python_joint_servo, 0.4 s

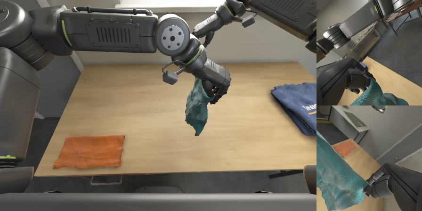R joints 103 38 -95 70 130 -76 -60, 577 -150 1163, 0 0 -100, 0 100 0, 0, tips 13 37 104, 18 43 106, 3 37 105, -10 38 102, -24 73 92. L joints 104 16 -92 106 120 -41 -22, 354 -150 1161, -5 -20 -98, 24 95 -20, 0, tips 10 -39 105, 19 -43 106, 3 -42 107, -11 -38 102, -24 -40 92. Torso joints 789. Base. Head 0 54. Camera 128 -1 1449, 58 0 -82, 0 -100 0
right.servo_j([1.801, 0.660, -1.663, 1.219, 2.274, -1.330, -1.051])
right.gripper.move(0.000)
right.move_thumb(0.013, 0.037, 0.104)
right.move_index(0.018, 0.043, 0.106)
right.move_middle(0.003, 0.037, 0.105)
right.move_ring(-0.010, 0.038, 0.102)
right.move_little(-0.024, 0.073, 0.092)
left.servo_j([1.815, 0.277, -1.613, 1.854, 2.091, -0.715, -0.390])
left.gripper.move(0.000)
left.move_thumb(0.010, -0.039, 0.105)
left.move_index(0.019, -0.043, 0.106)
left.move_middle(0.003, -0.042, 0.107)
left.move_ring(-0.011, -0.038, 0.102)
left.move_little(-0.024, -0.040, 0.092)
torso.move(0.789)
base.move(0.000, 0.000, 0.000)
head.move(0.001, 0.950)

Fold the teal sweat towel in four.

right.servo_j([1.799, 0.655, -1.664, 1.211, 2.275, -1.332, -1.052])
right.move_thumb(0.018, 0.070, 0.083)
right.move_index(0.015, 0.021, 0.095)
right.move_middle(0.005, 0.027, 0.100)
right.move_little(-0.023, 0.074, 0.093)
left.servo_j([1.818, 0.279, -1.614, 1.859, 2.089, -0.711, -0.385])
left.move_thumb(0.018, -0.076, 0.082)
left.move_index(0.015, -0.020, 0.094)
left.move_middle(0.005, -0.029, 0.099)
left.move_ring(-0.011, -0.039, 0.102)
left.move_little(-0.024, -0.039, 0.092)
